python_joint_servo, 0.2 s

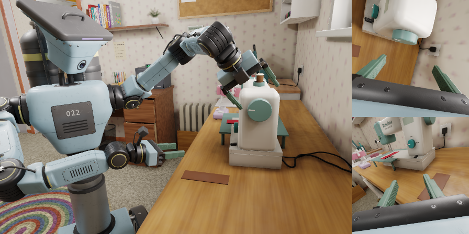R joints 65 -3 -84 88 -110 14 -5, 347 311 851, 1 99 -15, 100 -1 -1, 60. L joints -39 142 38 70 90 -95 159, 516 504 1053, 9 64 -76, 53 62 58, 110. Torso joints 99. Camera 1044 13 1210, -88 38 -30, 41 91 -5
right.servo_j([1.132, -0.056, -1.466, 1.533, -1.924, 0.253, -0.087])
right.gripper.move(0.060)
left.servo_j([-0.682, 2.475, 0.666, 1.230, 1.567, -1.662, 2.769])
left.gripper.move(0.110)
torso.move(0.099)

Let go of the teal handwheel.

finish()
